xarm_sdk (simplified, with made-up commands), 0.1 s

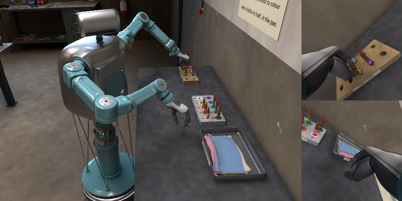R 571 -115 122, 7 0 -100, 100 0 7, 20, tips 15 29 124, 21 64 125, 4 64 125. L 373 643 71, 7 4 -100, -91 -42 -8, 2, tips 16 -33 124, 17 -57 125, 7 -44 64. Base. Camera 825 -1049 846, -35 78 -52, 92 39 -3
right.set_servo_cartesian([570.6, -114.7, 122.2, 176.0, -0.1, 90.1])
right.set_gripper_position(179)
right.move_thumb(15.5, 28.9, 124.2)
right.move_index(21.1, 64.1, 125.4)
right.move_middle(4.2, 64.1, 125.4)
left.set_servo_cartesian([373.2, 643.3, 71.3, -175.3, 0.2, -65.3])
left.set_gripper_position(22)
left.move_thumb(15.5, -32.9, 123.7)
left.move_index(16.9, -57.1, 125.0)
left.move_middle(6.6, -43.7, 63.5)
base.move(0.0, 0.0, 0.0)

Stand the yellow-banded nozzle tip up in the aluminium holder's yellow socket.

right.set_servo_cartesian([570.5, -114.8, 122.2, 176.0, -0.1, 90.1])
right.set_gripper_position(182)
right.move_thumb(15.4, 28.8, 124.2)
right.move_middle(4.1, 64.3, 125.5)
left.set_servo_cartesian([373.8, 643.1, 87.3, -175.2, 0.2, -65.4])
left.set_gripper_position(0)
left.move_thumb(17.3, -46.1, 119.5)
left.move_index(18.7, -43.0, 119.7)
left.move_middle(6.6, -44.7, 63.1)
